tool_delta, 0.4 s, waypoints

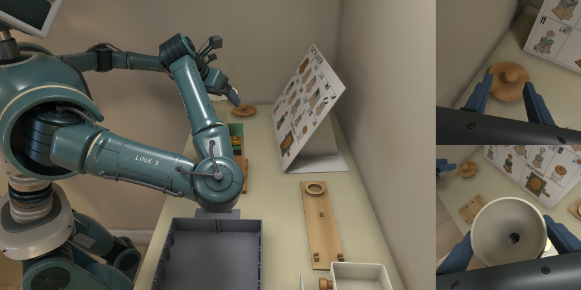R -24 359 823, 37 76 53, 81 2 -58, 95. L 7 528 1249, 78 61 14, 17 1 -98, 46. Base. Camera 618, -4 52 85, 100 8 0

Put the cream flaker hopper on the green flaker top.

R499499502499500501496 L500500500
